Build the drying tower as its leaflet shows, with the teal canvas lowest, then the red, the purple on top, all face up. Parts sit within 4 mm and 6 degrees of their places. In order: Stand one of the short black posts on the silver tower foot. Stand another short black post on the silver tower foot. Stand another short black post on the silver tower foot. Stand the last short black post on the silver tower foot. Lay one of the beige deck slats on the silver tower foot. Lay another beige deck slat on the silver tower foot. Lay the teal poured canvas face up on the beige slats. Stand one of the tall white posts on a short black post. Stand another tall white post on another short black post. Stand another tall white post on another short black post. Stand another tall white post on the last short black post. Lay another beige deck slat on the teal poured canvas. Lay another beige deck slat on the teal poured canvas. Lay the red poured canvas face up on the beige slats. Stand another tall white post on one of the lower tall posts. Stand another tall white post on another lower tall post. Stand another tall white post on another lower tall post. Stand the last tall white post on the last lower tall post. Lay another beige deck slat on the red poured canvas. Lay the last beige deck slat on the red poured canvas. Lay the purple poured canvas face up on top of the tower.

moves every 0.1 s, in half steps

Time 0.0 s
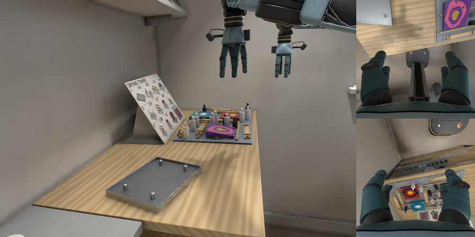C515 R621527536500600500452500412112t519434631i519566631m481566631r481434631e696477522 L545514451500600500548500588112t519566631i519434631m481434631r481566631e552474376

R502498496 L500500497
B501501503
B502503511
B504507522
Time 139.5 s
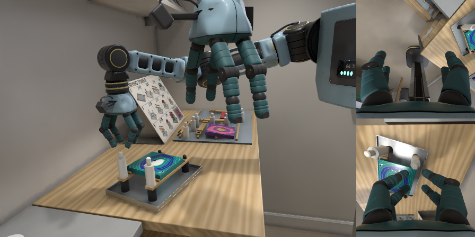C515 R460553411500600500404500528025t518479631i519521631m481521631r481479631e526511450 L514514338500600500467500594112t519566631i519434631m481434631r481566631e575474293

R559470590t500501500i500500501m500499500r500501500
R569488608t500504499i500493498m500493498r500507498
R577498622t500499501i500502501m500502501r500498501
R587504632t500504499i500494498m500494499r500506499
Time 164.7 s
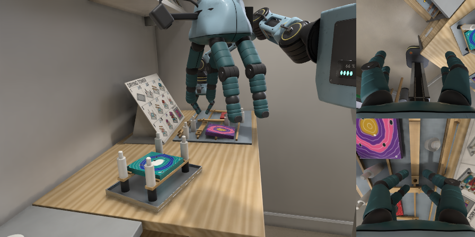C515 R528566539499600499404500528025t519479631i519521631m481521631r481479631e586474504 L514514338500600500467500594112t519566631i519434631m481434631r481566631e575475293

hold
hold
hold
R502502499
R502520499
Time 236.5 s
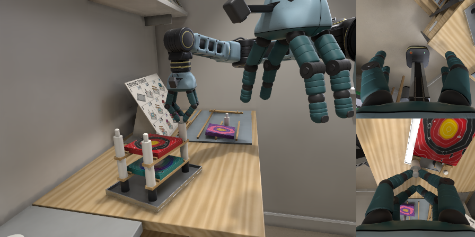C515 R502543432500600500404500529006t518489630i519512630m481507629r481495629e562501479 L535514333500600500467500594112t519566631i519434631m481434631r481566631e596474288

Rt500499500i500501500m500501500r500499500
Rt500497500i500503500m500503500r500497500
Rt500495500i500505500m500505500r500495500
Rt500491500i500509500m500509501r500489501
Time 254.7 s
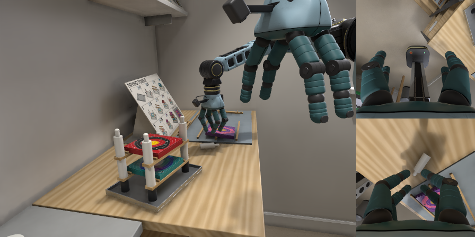C515 R530568474501600500445500584020t518482631i519518631m481518631r481482631e599491500 L535514333500600500467500594112t519566631i519434631m481434631r481566631e596474288

R512496499500588500500
R513496498500586500500
R519498499500578500500
R533504498500556500500
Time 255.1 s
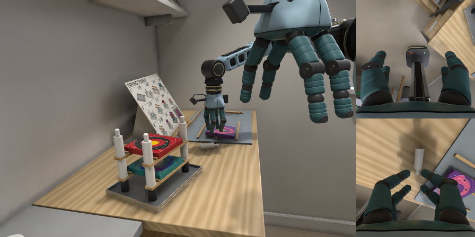C515 R532567474500600500487500599020t518482631i519518631m481518631r481482631e601491501 L535514333500600500467500594112t519566631i519434631m481434631r481566631e596474288

R548512498500534500500
R542512497
hold
R513502498
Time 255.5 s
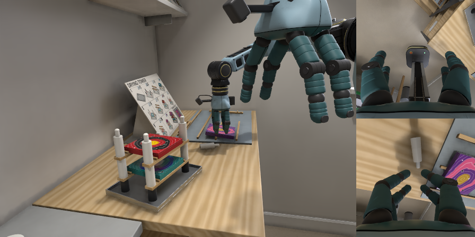C515 R538569474500600500502500600020t518482631i519518631m481518631r481482631e605490501 L535514333500600500467500594112t519566631i519434631m481434631r481566631e596474288

hold
hold
hold
R503512508501488502500
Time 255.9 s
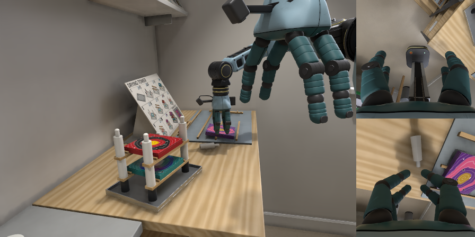C515 R538569474500600500502500600020t518482631i519518631m481518631r481482631e605490501 L535514333500600500467500594112t519566631i519434631m481434631r481566631e596474288

R503530515501478502500
R504560517501478502500
R503580510500484500500
R503578505
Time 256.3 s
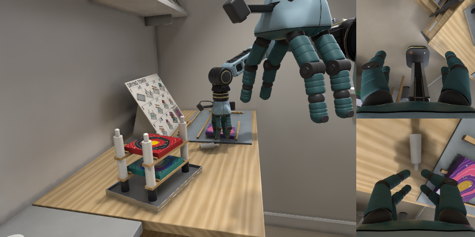C515 R538576476500600500493500600020t518482631i519518631m481518631r481482631e603490501 L535514333500600500467500594112t519566631i519434631m481434631r481566631e596474288

R503564500
R503538500
hold
hold
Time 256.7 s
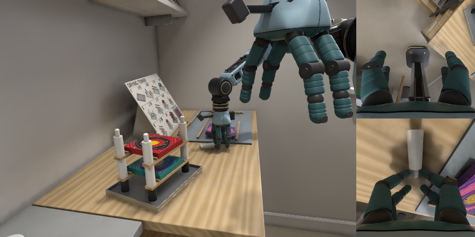C515 R538585476500600500491500600020t518482631i519518631m481518631r481482631e600491501 L535514333500600500467500594112t519566631i519434631m481434631r481566631e596474288

Rt500504500i500494500m500496500r500504500
hold
Rt500505500i500494500m500495500r500504500
Rt500505500i500495499m500495500r500504500
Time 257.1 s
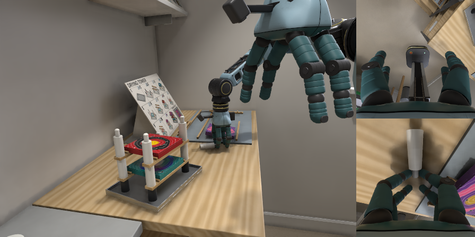C515 R538585476500600500491500600011t518486631i519513631m481514631r481486631e600492501 L535514333500600500467500594112t519566631i519434631m481434631r481566631e596474288

Rt500502500i500499499m500498500r500502500
Rt500500499i500498499
Rm500501500r500499500
Rt500499500
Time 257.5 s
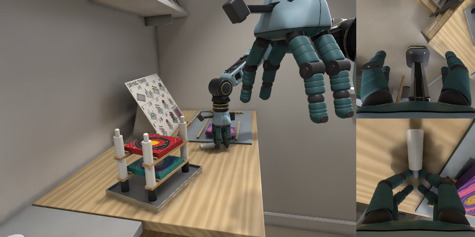C515 R538585476500600500491500600010t518487631i519513631m481512631r481487631e600492501 L535514333500600500467500594112t519566631i519434631m481434631r481566631e596474288

Rt500501500i500497499m500500499r500500499
hold
Rr500501500
Ri500498500
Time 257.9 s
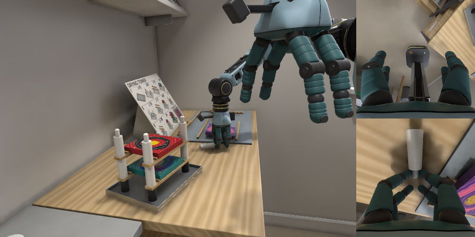C515 R538585476500600500491500600010t518487631i519512631m481512630r481487630e600492501 L535514333500600500467500594112t519566631i519434631m481434631r481566631e596474288

hold
hold
R503488498
R503476498
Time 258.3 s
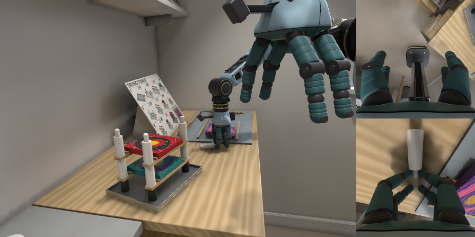C515 R538585476500600500491500600010t518487631i519512632m481512630r481488631e600491501 L535514333500600500467500594112t519566631i519434631m481434631r481566631e596474288

R503466498
R502462499m500500501
R502462499
R502462499
